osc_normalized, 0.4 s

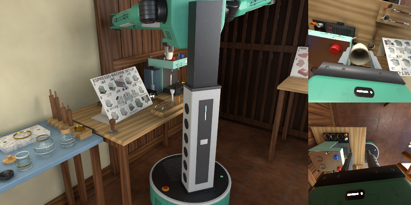R 455 -359 507, 0 0 -100, -70 -71 0, 40. L 384 19 335, 0 0 -100, -57 82 0, 53. Base. Camera -1309 604 628, 90 -25 -35, -27 -96 -2

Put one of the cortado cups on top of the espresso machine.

[0.000, 0.000, 0.000, 0.000, 0.000, 0.000, 0.28, 0.568, 0.028, 0.105, -0.004, -0.009, 0.000, 0.21, 0.000, 0.000, 0.000]
